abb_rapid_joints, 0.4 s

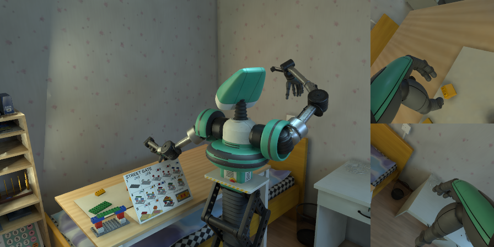R joints 121 17 -80 71 -99 95 -127, 528 -19 602, 0 0 -100, 100 0 0, 96, tips 15 -12 123, 21 106 124, 4 106 125, -13 107 122, -28 104 102. L joints -32 42 70 57 81 -99 -106, 74 675 93, 0 -2 -100, -80 60 -2, 44, tips 15 -17 125, 23 -76 126, 6 -76 125, -10 -40 66, -21 -39 60. Torso joints 372. Base. Camera -1213 -821 971, 68 68 -27, 70 -72 -4
T_ROB_R: MoveAbsJ [121.3,16.9,-79.9,70.7,-99.0,95.5,-127.2], vmax, fine, tool0;
T_ROB_R: g_MoveTo 96.0;
T_ROB_R: Set_thumb [15.0,-12.0,123.1];
T_ROB_R: Set_index [21.1,105.6,124.2];
T_ROB_R: Set_middle [4.0,106.3,125.3];
T_ROB_R: Set_ring [-12.5,106.7,121.6];
T_ROB_R: Set_little [-28.1,104.4,102.2];
T_ROB_L: MoveAbsJ [-32.3,42.0,69.8,57.4,81.4,-99.5,-106.1], vmax, fine, tool0;
T_ROB_L: g_MoveTo 43.8;
T_ROB_L: Set_thumb [15.2,-17.5,124.7];
T_ROB_L: Set_index [23.4,-76.5,125.8];
T_ROB_L: Set_middle [6.4,-76.0,125.1];
T_ROB_L: Set_ring [-9.8,-40.2,66.0];
T_ROB_L: Set_little [-21.5,-38.9,59.6];
Set_torso [371.7];
Set_base [0.0,0.0,0.0];

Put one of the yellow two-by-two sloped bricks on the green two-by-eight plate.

T_ROB_R: MoveAbsJ [121.2,16.8,-79.9,70.7,-99.0,95.5,-127.2], vmax, fine, tool0;
T_ROB_L: MoveAbsJ [-30.9,42.2,68.2,55.2,80.8,-98.0,-107.8], vmax, fine, tool0;
T_ROB_L: g_MoveTo 43.9;
T_ROB_L: Set_thumb [15.3,-17.2,124.7];
T_ROB_L: Set_index [23.3,-75.9,125.9];
T_ROB_L: Set_middle [6.4,-76.6,125.7];
T_ROB_L: Set_ring [-9.9,-40.3,65.2];
T_ROB_L: Set_little [-21.3,-39.3,59.6];
Set_base [0.1,-0.1,0.0];
